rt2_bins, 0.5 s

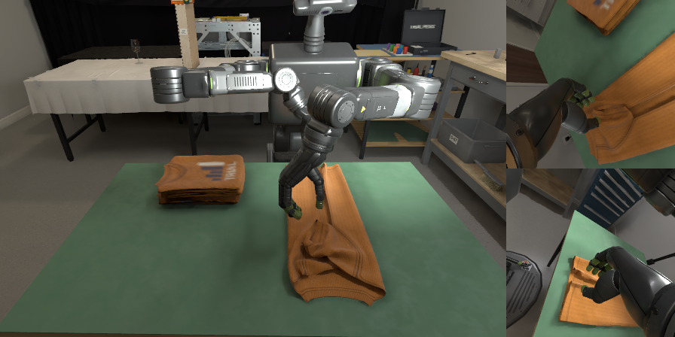R 290 -6 93, 0 0 -100, 26 97 0, 31, tips 14 24 124, 21 70 125, 4 70 125, -13 71 122, -28 73 110. L 600 -67 100, 20 33 -92, 1 94 34, 31, tips 15 -24 125, 21 -70 125, 4 -70 125, -12 -71 122, -28 -72 109. Base. Camera 1130 -163 510, -86 -3 -51, -3 100 -2

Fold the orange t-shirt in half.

0 124 128 129 128 127 128 171 128 128 128 128 128 128 128 128 128 128 128 128 128 128 128 124 128 130 128 127 128 172 128 128 128 128 128 128 128 128 128 128 128 128 128 128 128 43 125 127
